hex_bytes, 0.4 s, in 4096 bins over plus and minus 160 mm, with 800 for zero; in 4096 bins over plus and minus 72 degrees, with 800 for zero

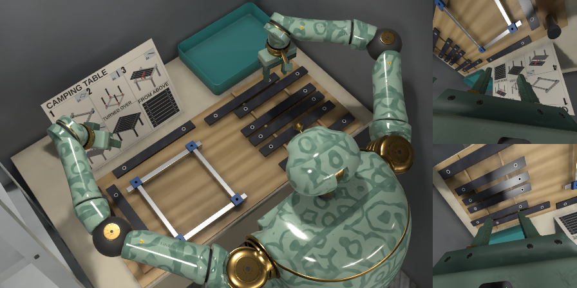R 148 1299 1008, 0 100 -1, -87 0 -49, 55. L -350 1261 741, 27 89 38, -96 20 21, 55. Base. Camera 1557, -3 86 50, 100 3 0

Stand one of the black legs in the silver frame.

7997B685E8017FF818801AB7AD598673699E816801800800800
